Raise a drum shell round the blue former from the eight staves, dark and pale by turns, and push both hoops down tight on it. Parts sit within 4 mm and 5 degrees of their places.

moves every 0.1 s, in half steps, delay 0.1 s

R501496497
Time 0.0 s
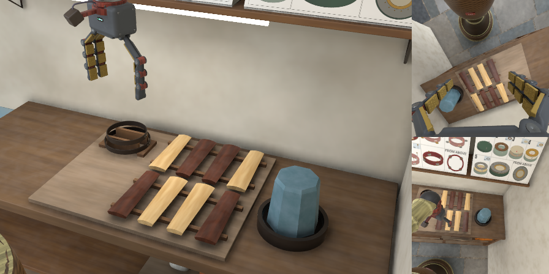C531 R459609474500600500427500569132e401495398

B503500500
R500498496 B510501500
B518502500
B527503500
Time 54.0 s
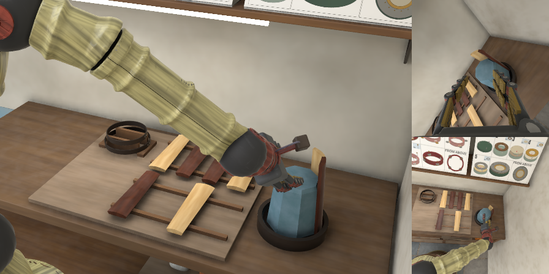C531 R547652467540559570531563429065e436548406

R458524546514532547500
R460526550512532548500
R462530553511532547500
R463532555510532545500
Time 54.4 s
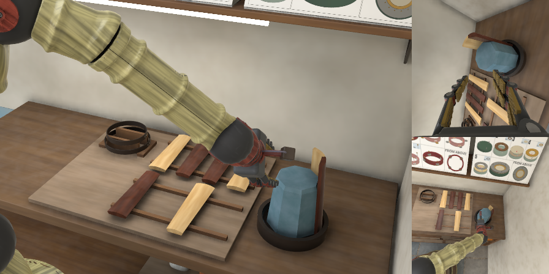C531 R540657476535565568495574433065e435547409

R464530556508530544500
R462530557508530544500
R463530559506532541500
R464530561503532540500
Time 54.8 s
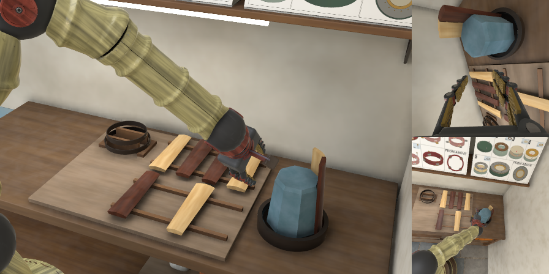C531 R532665489527572564452568445065e438547414

R467532562502532538500
R468532561503532536500
R468532561502532534500
R468530561501532532500
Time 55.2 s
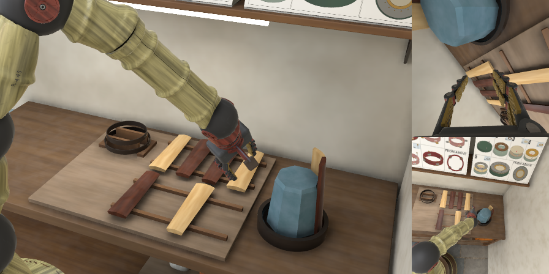C531 R525673502522578559424552460065e441548422

R471530561499534531500
R473530560500536528500
R475530556498534524500
R476528554499534522500
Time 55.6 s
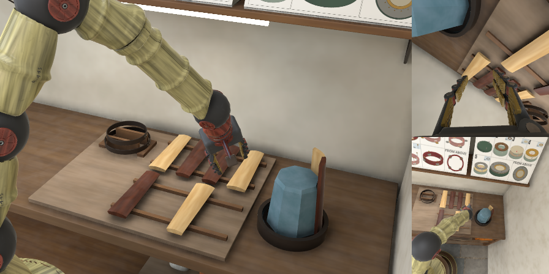C531 R519680515519583553408533480065e444551431

R478526553501534521500
R478528553502536520500
R481530553503538521500
R481534551505538520500
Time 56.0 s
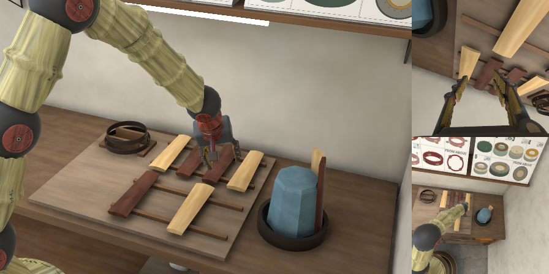C531 R515687527519586548402519505065e446554440

R486532548507538519500
R487530538506536518500
R492526526506530518500
R496518514505520513500
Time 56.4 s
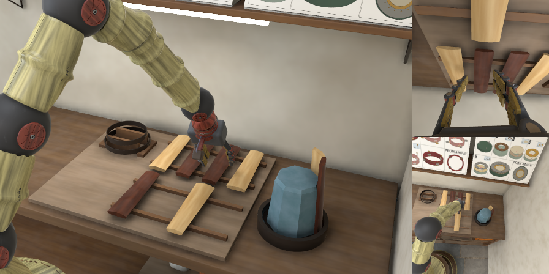C531 R512694537520587545405505531065e448559449

R500508504504510507500
hold
hold
hold
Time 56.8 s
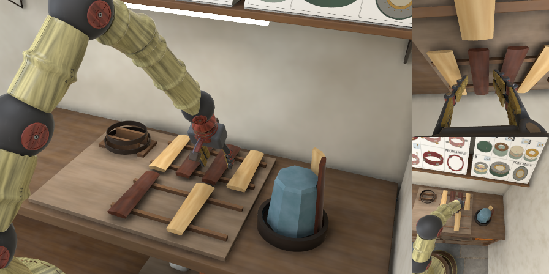C531 R512696538519587546407500538065e450561451

hold
R501498495
R503498493
hold
hold
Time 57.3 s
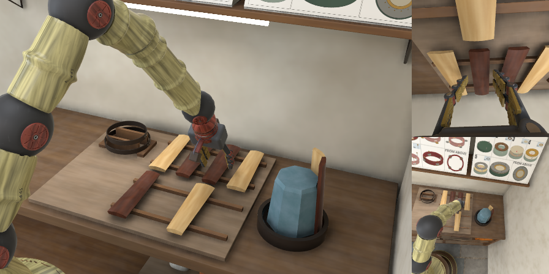C531 R512696538519587546407500537065e450561451

hold
R501508497
R501516497
R499522498499498503500
R499518498
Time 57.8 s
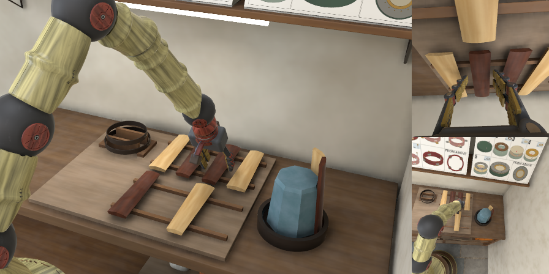C531 R513699538518587546407500537065e451562452

R500510496500500500500
hold
hold
hold
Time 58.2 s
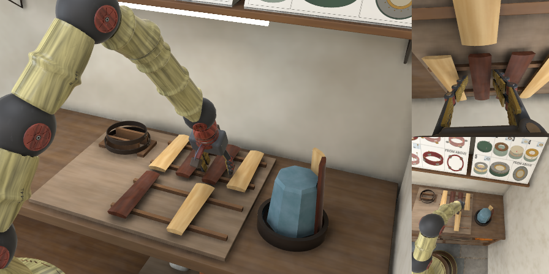C531 R512701538518587546407500537065e452563453

R501498497500500500470
hold
hold
hold
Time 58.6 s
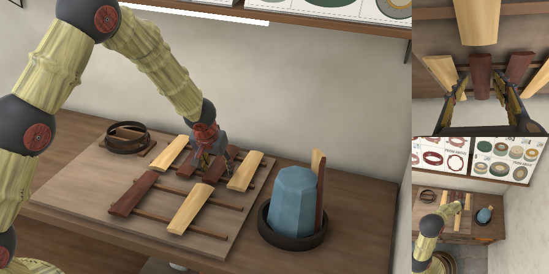C531 R513701538518587546407500537065e452563453

hold
hold
hold
hold
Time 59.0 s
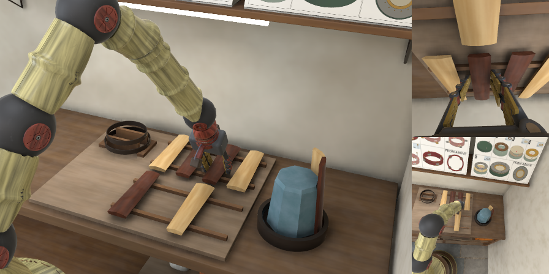C531 R512701538518587546407500537049e452563453

hold
hold
R499494498
R499482498
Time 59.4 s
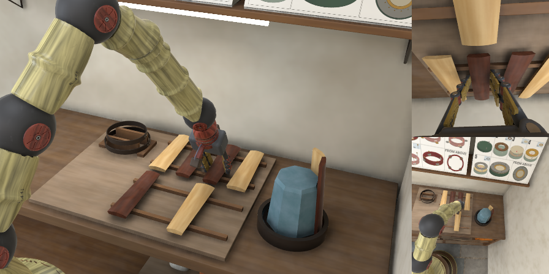C531 R512701538518587546407500537048e452563453

R501466497502500499500
R504450495502500496500
R510442494504500491500
R524434490505498474500
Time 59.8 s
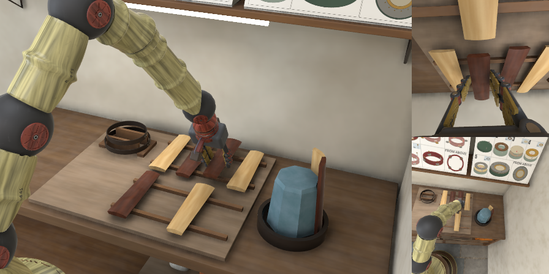C531 R513694538520586546407501537048e450560451

R537430488506496459500
R538438482501496451500
R538450482495498449500
R536462483490498448500e477506500
